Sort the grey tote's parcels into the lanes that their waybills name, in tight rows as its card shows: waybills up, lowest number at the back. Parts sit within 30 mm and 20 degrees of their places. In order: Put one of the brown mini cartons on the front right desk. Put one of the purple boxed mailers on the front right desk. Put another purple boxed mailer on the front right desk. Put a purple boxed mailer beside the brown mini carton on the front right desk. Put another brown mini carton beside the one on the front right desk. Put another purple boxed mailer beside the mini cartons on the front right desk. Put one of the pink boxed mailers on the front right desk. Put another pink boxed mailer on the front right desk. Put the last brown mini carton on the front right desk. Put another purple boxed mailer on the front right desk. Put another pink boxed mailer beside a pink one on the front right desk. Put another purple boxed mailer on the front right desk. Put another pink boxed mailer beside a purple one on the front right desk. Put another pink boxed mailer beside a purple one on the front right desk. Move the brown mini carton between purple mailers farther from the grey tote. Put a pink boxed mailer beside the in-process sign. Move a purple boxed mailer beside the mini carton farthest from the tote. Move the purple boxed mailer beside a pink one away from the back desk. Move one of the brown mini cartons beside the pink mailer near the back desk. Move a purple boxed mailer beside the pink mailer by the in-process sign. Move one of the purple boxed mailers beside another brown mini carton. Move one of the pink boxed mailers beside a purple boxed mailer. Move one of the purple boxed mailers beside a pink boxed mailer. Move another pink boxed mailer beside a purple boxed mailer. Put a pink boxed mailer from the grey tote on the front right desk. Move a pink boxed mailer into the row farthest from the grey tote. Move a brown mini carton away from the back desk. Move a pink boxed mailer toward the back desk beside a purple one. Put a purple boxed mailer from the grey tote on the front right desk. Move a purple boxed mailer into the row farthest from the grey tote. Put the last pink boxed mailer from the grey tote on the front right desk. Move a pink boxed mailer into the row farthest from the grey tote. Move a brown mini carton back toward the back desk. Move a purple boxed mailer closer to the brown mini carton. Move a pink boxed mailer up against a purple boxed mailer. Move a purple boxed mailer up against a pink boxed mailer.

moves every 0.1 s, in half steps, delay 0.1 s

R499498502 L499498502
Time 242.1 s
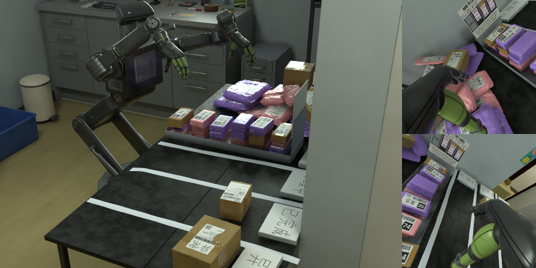C526 R472678752500600500580500440096t515488623i521606624m504606625r487607622l472604602e388669752 L543692832500600501419500559096t515512623i521394624m504394625r487393622l472396602e521683912

R499494502 L499494502
R497486501e500488500 L497486501e500488500
R497472501e500474500 L497472501e500474500
R497460501e500462500 L497460501e500464500
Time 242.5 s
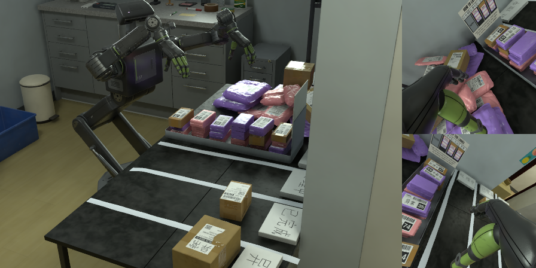C526 R472674751500600500580500440096t515488623i521606624m504606625r487607622l472604602e388666752 L543688832500600501419500559096t515512623i521394624m504394625r487393622l472396602e521680912

R499450504e504456501 L499452502e499458497
R499448504e504454501 L499448502e499454497
R499450502e502456501 L499450504e499454497
R497454501e502458501 L497454501e500458500
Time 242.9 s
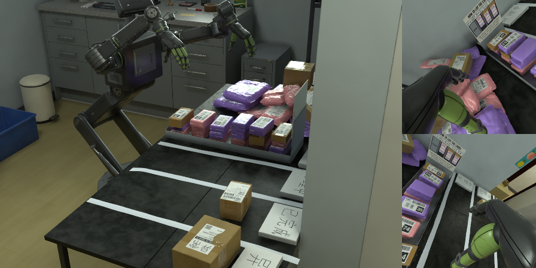C526 R472663752500600500580500440096t515488623i521606624m504606625r487607622l472604602e388657752 L543677832500600501419499559096t515512623i521394624m504394625r487393622l472396602e521670911

R497456501e502460501 L497456501e501460498
R499460502e500462500 L499460502e500462500
R499460502e502462501 L499460502e500462500
R499460504e500462500 L499462502e500464500
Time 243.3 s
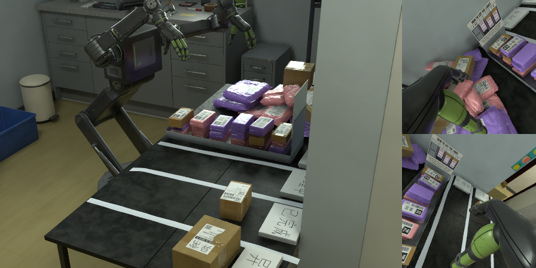C526 R472655751500600500580501440096t515488623i521606624m504606625r487607622l472604602e388648752 L543669832500600501419499559096t515512623i521394624m504394625r487393622l472396602e521661911

R499458504e500462500 L497460501e501462498
R497460501e501462498 L497460503e500462500
R497458501e501460498 L497456503e500460500
R497456501e500458500 L499456502e500458500
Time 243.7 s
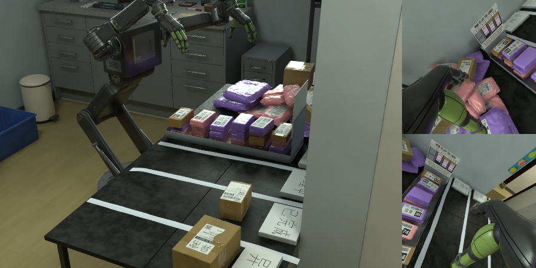C526 R472647752500600500580500440096t515488623i521606624m504606625r487607622l472604602e388639752 L543661832500600501419499559096t515512623i521394624m504394625r487393622l472396602e521653911

R499456502e502460501 L499458502e501460498
R499460502e502462501 L499460502e501462498
R499466504e499464497 L497466501e502466501
R497476503e497474497 L497476501e501474503
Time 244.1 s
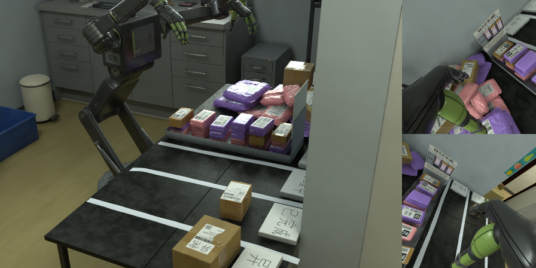C526 R472638752500600500580500440096t515488623i521606624m504606625r487607622l472604602e388631752 L543652831500600501419499559096t515512623i521394624m504394625r487393622l472396602e521644912

hold
hold
hold
hold
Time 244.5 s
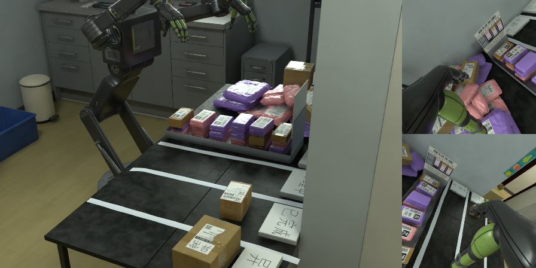C526 R472638752500600500580500440096t515488623i521606624m504606625r487607622l472604602e388630752 L543652832500600501419499559096t515512623i521394624m504394625r487393622l472396602e521643912

hold
hold
Lr500503501
Li501500500m501500500r500525500l501510505
Li502500500m502500500r501555484l504540505
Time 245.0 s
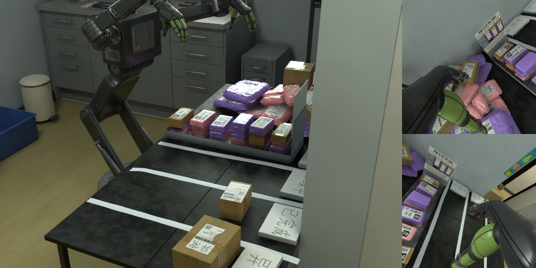C526 R472638752500600500580500440096t515488623i521606624m504606625r487607622l472604602e388629752 L543652832500600501419499559096t515512623i522395624m505394625r487409623l472401605e521643912

Li502500500r502559458l507562484
Lr502539446l506552457
Ll503525456
Ll500503472
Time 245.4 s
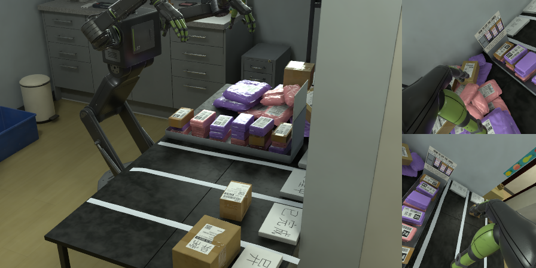C526 R472638752500600500580500440096t515488623i521606624m504606625r487607622l472604602e388629752 L543652832500600501419499559096t515512623i523394624m506394625r490460568l479462566e521643912

Ll500500493
Ll501500498
Rr500498500 Ll501500498
Ri501500500m501500500r500475500l501490505 Ll501500498
Ri502500500m502500500r501445484l504460505
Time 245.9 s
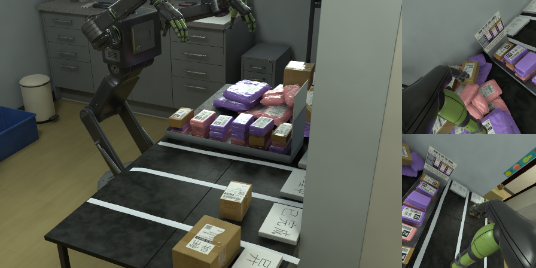C526 R472638752500600500580500440096t515488623i522605624m504606625r487591622l472599605e388629752 L543652832500600501419499559096t515512623i523394624m506394625r490460567l479462560e521643912

Rr502441459l507438484 Ll500500499
Rr503461446l506448457
Ri501500500r501487462l503475456
Rr501498484l500497475
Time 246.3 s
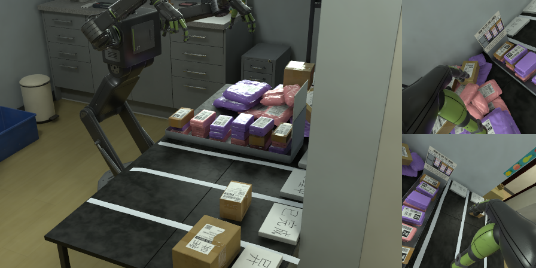C526 R472638752500600500580500440096t515488623i523606624m506606625r490540571l479538570e388629752 L543652832500600501419499559096t515512623i523394624m506394625r490460567l479461560e521643912

Rr500500495l500500493
R499498502r500500498l501500498
R501500504503500499500l501500498
R503502510506500496500l501500498
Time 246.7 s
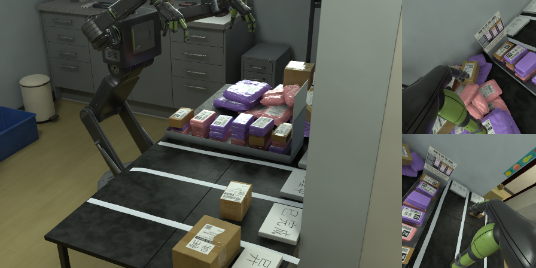C526 R472638752500600502580501440096t515488623i524605624m506606625r490540566l479539562e388630752 L543652832500600501419499559096t515512623i523394624m506394625r490460567l479461560e521643912

R507504515513500494500l500500498
R513508524520500490500
R518510534526502486500
R520512541533502484500l500501499
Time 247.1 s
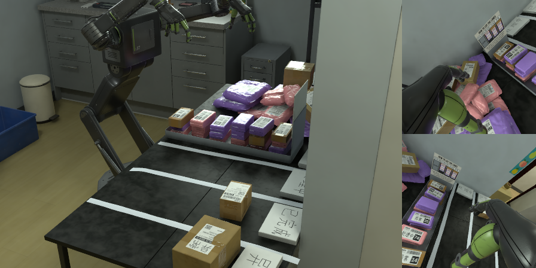C526 R476640758509598518580504440096t515488623i524605624m506606625r490540566l479538560e388632751 L543652831500600501419499559096t515512623i523394624m506394625r490460567l479461560e521643912

R522510548542504483500
R522506554551506482500
R520500560559506482500
R516492563567508483500
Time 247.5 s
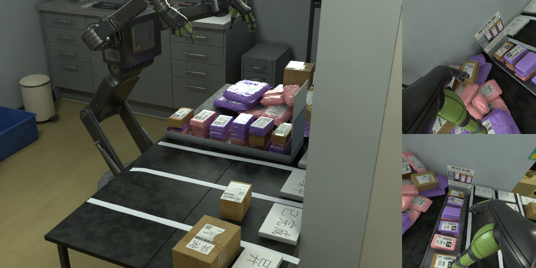C526 R481641770520585549579515440096t515488623i524605624m506606625r490540566l478539560e387639749 L543652832500600501419499559096t515512623i523394624m506394625r490460567l479461560e521643912

R514482564575510486500
R509472560582512488500
R502460556592514492500
R497448546601516497500
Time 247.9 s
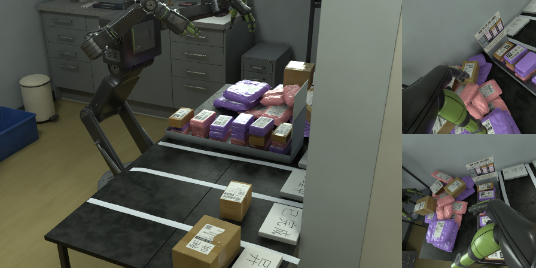C526 R483633785534532588575547454096t515488623i524605624m506606625r490540566l478539560e385648747 L543652832500600501419499559096t515512623i523394624m506394625r490460567l479461560e521643912

R491440531607514503500
R487434514612512507500
R480430495618510513500e476552496
R478430473622506519500e475552500
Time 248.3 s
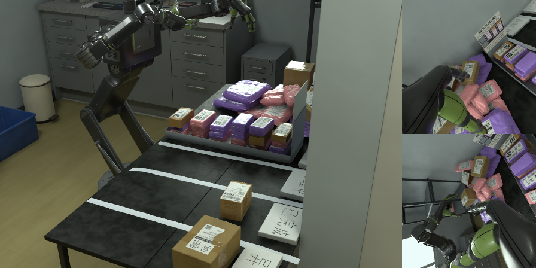C526 R481616786544459580567574501096t515488623i524605624m506606625r490540566l478539560e379658746 L543652832500600501419499559096t515512623i523394624m506394625r490460567l479461560e521643912

R477436456628502523500e476552502
R479442440633498527500e475550504
R482452428637492526500
R489466420636490524500
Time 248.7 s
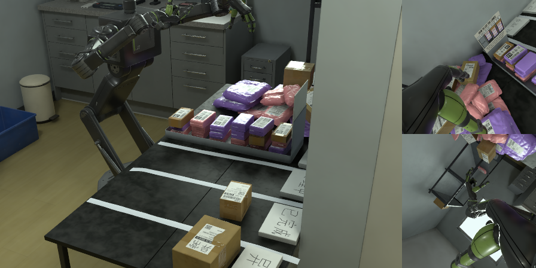C526 R478604772555420524554556562096t515488623i524605624m506606625r490540566l478539560e373668746 L543652831500600501419499559096t515512623i523394624m506394625r490460567l479461560e521643912

R498484421630488522500
R503508423624488520500
R508530427622490519500
R511552432620490520500
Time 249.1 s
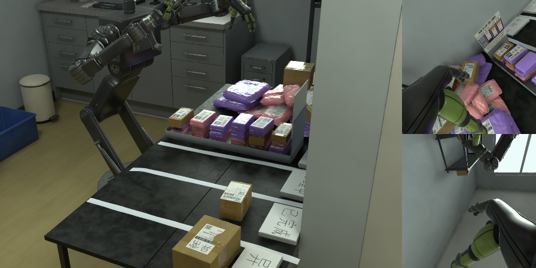C526 R479606752568441457544487589096t515488623i524605624m506606625r490540566l478539560e370675748 L543652831500600501419499559096t515512623i523394624m506394625r490460567l479461560e521643912

R510570440616488521500
R508588452613490522500e493530508
R505602466610494523500e493526508
R499610478606498524500
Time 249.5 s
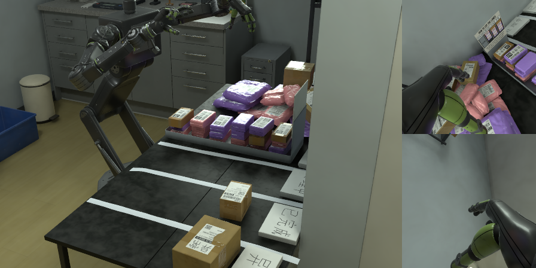C526 R481627739577503436547429553096t515488623i524605624m506606625r490540566l478539560e368681750 L543652831500600501419499559096t515512623i523394624m506394625r490460567l479461560e521643912

R493616489599502526500
R489622496588506528500e488526511
R481624500576510531500e490526511
R472620503564514535500e492520510
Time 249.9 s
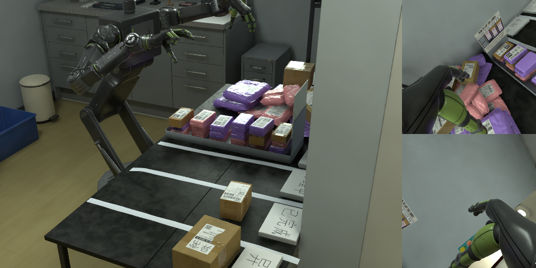C526 R478656738568557454563422499096t515488623i524605624m506606625r490540566l478539560e365687752 L543652831500600501419499559096t515512623i523394624m506394625r490460567l479461560e521643912

R465616505552514539500e490518509
R458608506543514540500e490518509
R454600510537514540500e493516508
R453590513531512538500e493514508
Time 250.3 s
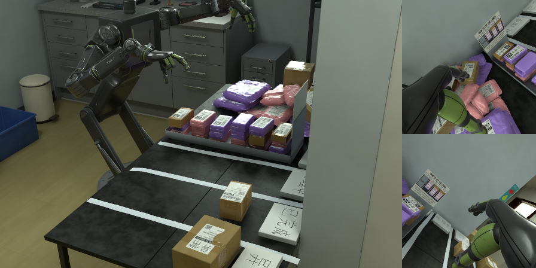C526 R467684741540588475581453465096t515488623i524605624m506606625r490540566l478539560e362691754 L543652831500600501419499559096t515512623i523394624m506394625r490460567l479461560e521643912

R452578517526508534500e493512508
R453566520523506531500e493512508
R456556518519506530500e494512506
R460546518517504525500e496506505
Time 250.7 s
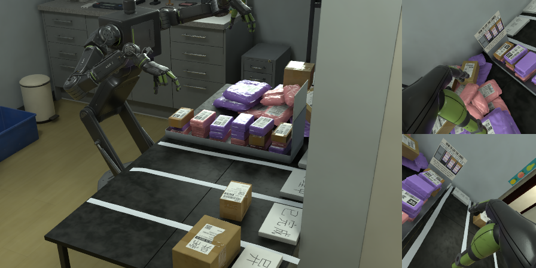C526 R458698744520597488587476456096t515488623i524605624m506606625r490540566l478539560e360693756 L543652831500600501419499559096t515512623i523394624m506394625r490460567l479461560e521643912

R467536516514504522500e497506503
R472526514511502517500e497504503
R479518512509502511500e501502503
R487508508504502508500e502502501
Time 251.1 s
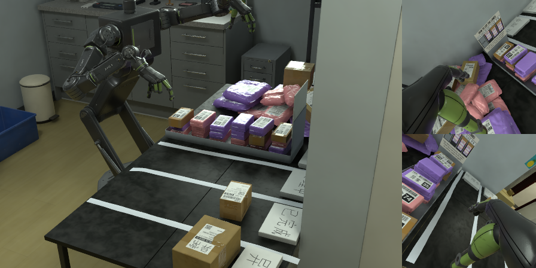C526 R451704747508600496588491453096t515488623i524605624m506606625r490540566l478539560e359694757 L543652831500600501419499559096t515512623i523394624m506394625r490460567l479461560e521643912

R494502504
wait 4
R499496504
hold
R499496504
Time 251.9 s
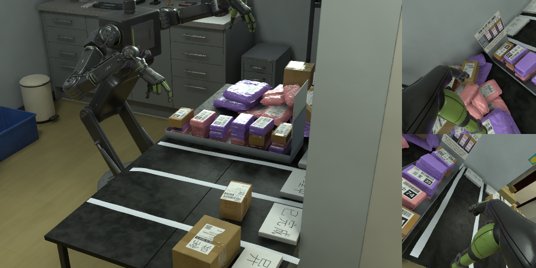C526 R450705748506600496588493453096t515488623i524605624m506606625r490540566l478539560e359694757 L543652831500600501419499559096t515512623i523394624m506394625r490460567l479461560e521643912

hold
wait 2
B501498500
B502493500
B504487500
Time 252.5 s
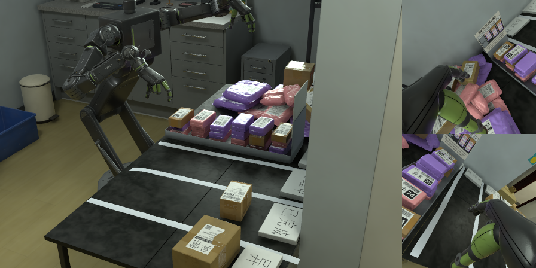C526 R450704747506600496588493453096t515488623i524605624m506606625r490540566l478539560e358694756 L543652830500600500419500559096t515512623i523394624m506394625r490460567l479461560e521643911

B505480501
R495500496 B507474501
B509468501
B511463501
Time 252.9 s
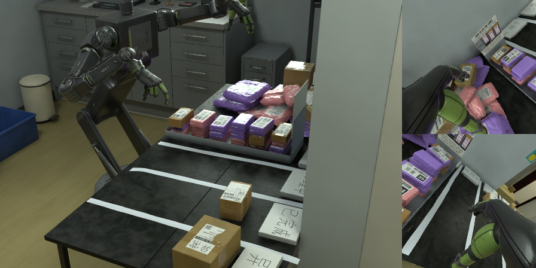C526 R446704735506600496588493453096t515488623i524605624m506606625r490540566l478539560e355694745 L538652819500600500419499559096t515512623i523394624m506394625r490460567l479461560e517643900

B512458501
B514453501
B515448502
B516445502
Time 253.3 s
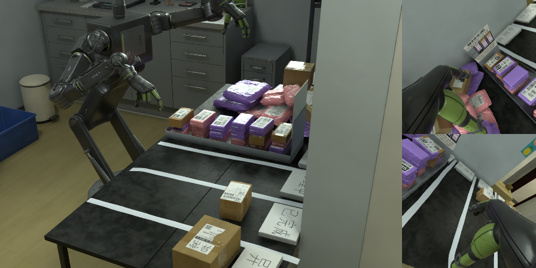C526 R440704718506600496588493453096t515488623i524605624m506606625r490540566l478539560e348694725 L533652802500600500419499559096t515512623i523394624m506394625r490460567l479461560e509643881

B516442502
B517439502
B518437502
B518436502
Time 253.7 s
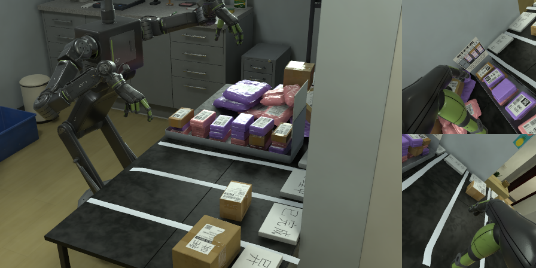C526 R431704692506600496588493454096t515488623i524605624m506606625r490540566l478539560e340694700 L523652777500600501419499558096t515512623i523394624m506394625r490460567l479461560e500643857

B519435502
B519435502
B518436501
B518437502
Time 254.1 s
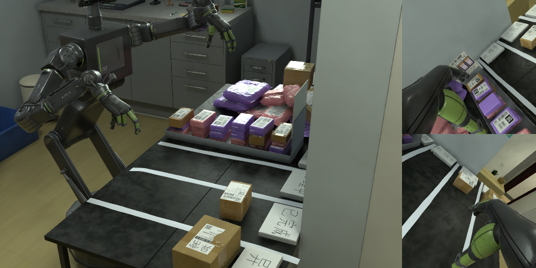C526 R422705664506600497589493454096t515488623i524605624m506606625r490540566l478539560e331694672 L514652749500600501418499558096t515512623i523394624m506394625r490460567l479461560e490643830

B518438502
B517441502
B516444501
B515448501
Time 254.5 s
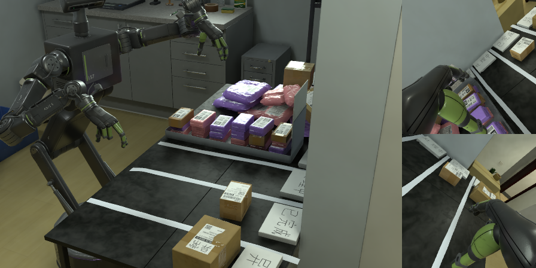C526 R413705636506600497589493455096t515488623i524605624m506606625r490540566l478539560e323694646 L504652722500600501418499557096t515512623i523394624m506394625r490460567l479461560e481643805

B514451502
B512456502
B511461501
B509467501
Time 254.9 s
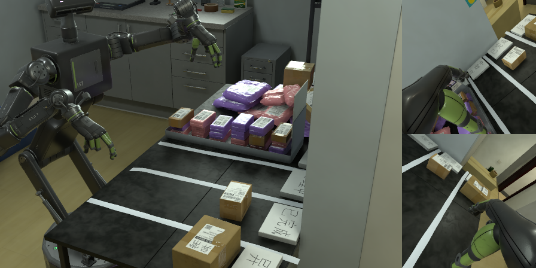C526 R408705620507600497589493455096t515488623i524605624m506606625r490540566l478539560e317694627 L499652706500600501418499557096t515512623i523394624m506394625r490460567l479461560e475643787

B508472501
B506478501
B504485500
B503491500
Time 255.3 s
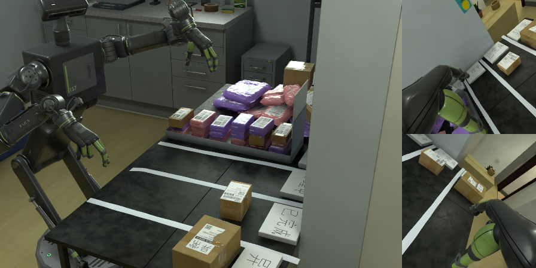C526 R405705610507600497589493455096t515488623i524605624m506606625r490540566l478539560e314694617 L495652696500600501418499557096t515512623i523394624m506394625r490460567l479461560e471643777

B503497500
B508498500
B517497501
B529495501
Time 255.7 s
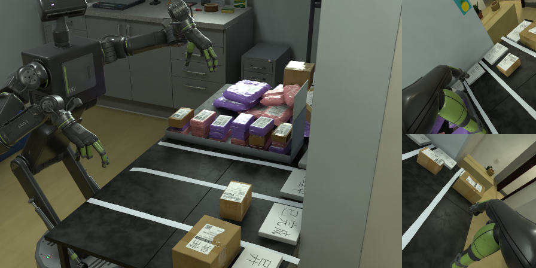C526 R408704608507600496589492456096t515488623i524605624m506606625r490540566l478539560e316694614 L498651695500600500417500556096t515512623i523394624m506394625r490460567l479461560e473643774

B539493501
B546491502
B550490502
B552490502
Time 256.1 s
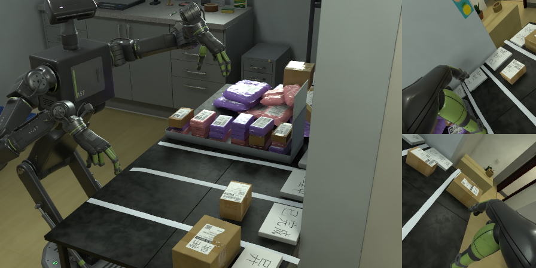C526 R422705594506600497590493456096t515488623i524605624m506606625r490540566l478539560e330694600 L512652681500600501417499556096t515512623i523394624m506394625r490460567l479461560e487643761

B551490502
B546491502
R496496505500500500500 B540492501
B532494501
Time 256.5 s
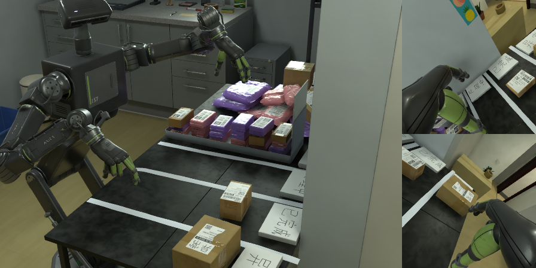C526 R437705580506600497590493456096t515488623i524605624m506606625r490540566l478539560e345694585 L527652667500600501417499556096t515512623i523394624m506394625r490460567l479461560e501643747

B522496501
B511498500
hold
hold
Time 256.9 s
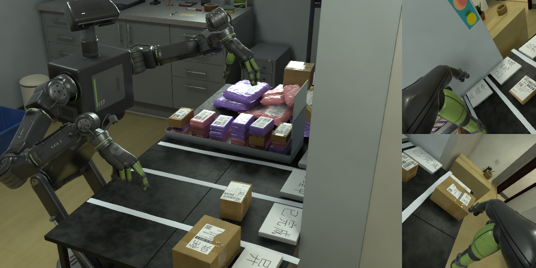C526 R441705576506600497590493457096t515488623i524605624m506606625r490540566l478539560e349694581 L531652663500600501417499556096t515512623i523394624m506394625r490460567l479461560e505642743

hold
hold
hold
hold
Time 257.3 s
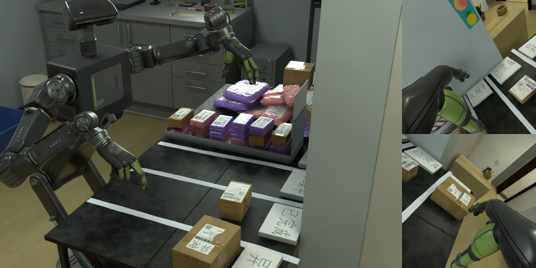C526 R441705576506600497590493457096t515488623i524605624m506606625r490540566l478539560e350694581 L531652663500600501417499556096t515512623i523394624m506394625r490460567l479461560e505643742

hold
hold
hold
R506516508t500502501i500497501m500498500 L512514521t500498501i501503501m500502500
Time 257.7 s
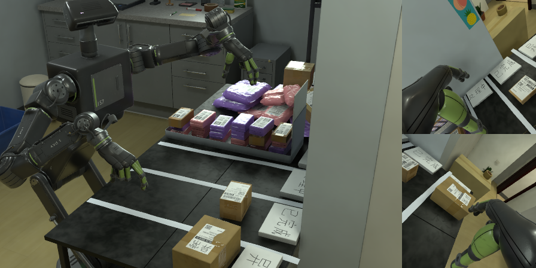C526 R441705576506600497590493457096t515488623i524605624m506606625r490540566l478539560e350694581 L531652663500600501417499556096t515512623i523394624m506394625r490460567l479461560e505643743

R514538515t500510501i500492501m500490500 L528532541500498500500t500490501i501508501m500510500
R520556522m500495500 L541546559498496499500m500505500
R523560525i500495500m500495500 L544552568499496497500i500505500m500505500
R519556524t500503501i500499500 L546554575499496497500t500497500m500502500r500499499
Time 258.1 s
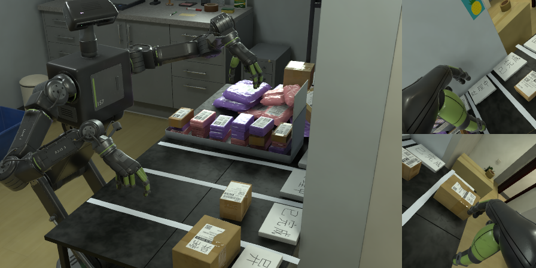C526 R445716580506600497590493457086t515497624i524597625m506600625r490540566l478539560e351700584 L538661674501600500416500554086t515503624i524403625m506401625r490460567l479461560e505650754

R515544518t499500500i500499500m500497500 L546556575499496497500t499500500i500501500m500503500
R509524511 L547556573499496497500
R501508504t500499500 L547556571499496497500t500501500e482528564
L547556571e481522561
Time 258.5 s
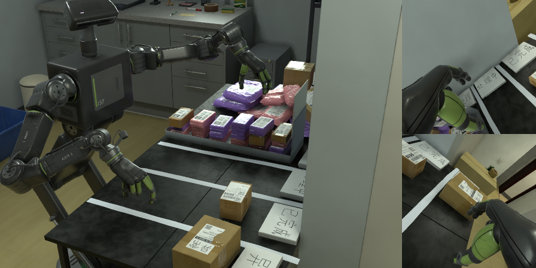C526 R447722582506600497590493457084t515497624i524596625m506597625r490540566l478539560e351703586 L550675691502600499414502551084t515503624i524403625m506403625r490460566l479461560e502657768

R498498499 L547558571499496497500e476522557
L547560571e476524551
L546558569499496497500e479516542
L544560568499496497500
